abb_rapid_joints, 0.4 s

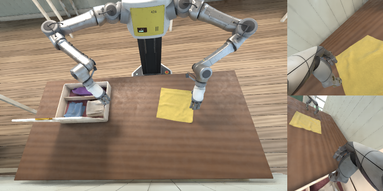R joints 54 85 -62 122 81 -42 11, 584 -315 164, -1 0 -100, 73 68 0, 53, tips 13 16 134, 25 85 135, 6 86 135, -11 85 132. L joints 55 72 -79 121 35 -51 71, 615 271 81, 0 0 -100, -98 19 0, 53, tips 13 -16 134, 25 -85 135, 6 -85 135, -11 -86 131. Torso joints 714. Base. Camera 997 13 999, -44 -7 -89, 2 100 -9
T_ROB_R: MoveAbsJ [54.2,84.7,-62.1,122.5,80.9,-42.3,10.6], vmax, fine, tool0;
T_ROB_R: g_MoveTo 52.9;
T_ROB_R: Set_thumb [13.0,16.5,133.9];
T_ROB_R: Set_index [24.8,85.3,135.3];
T_ROB_R: Set_middle [6.3,85.9,134.9];
T_ROB_R: Set_ring [-11.4,85.4,131.7];
T_ROB_L: MoveAbsJ [55.4,72.1,-78.5,120.9,34.7,-51.3,71.4], vmax, fine, tool0;
T_ROB_L: g_MoveTo 53.2;
T_ROB_L: Set_thumb [12.9,-15.9,134.1];
T_ROB_L: Set_index [24.7,-85.2,135.5];
T_ROB_L: Set_middle [6.4,-85.3,135.2];
T_ROB_L: Set_ring [-11.4,-86.1,131.3];
Set_torso [714.2];
Set_base [0.0,0.0,0.0];

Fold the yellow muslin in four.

T_ROB_R: MoveAbsJ [52.0,75.9,-61.8,129.6,53.6,-53.3,45.9], vmax, fine, tool0;
T_ROB_R: g_MoveTo 52.7;
T_ROB_R: Set_thumb [12.8,16.9,133.9];
T_ROB_R: Set_index [24.8,84.7,135.3];
T_ROB_R: Set_middle [6.3,85.4,134.9];
T_ROB_L: MoveAbsJ [54.9,71.7,-78.5,120.3,34.1,-51.0,71.4], vmax, fine, tool0;
T_ROB_L: g_MoveTo 53.3;
T_ROB_L: Set_thumb [12.5,-15.7,134.1];
T_ROB_L: Set_index [24.8,-85.0,135.5];
T_ROB_L: Set_middle [6.4,-85.4,135.2];
T_ROB_L: Set_ring [-11.4,-86.6,131.3];
Set_base [0.0,-0.1,0.0];
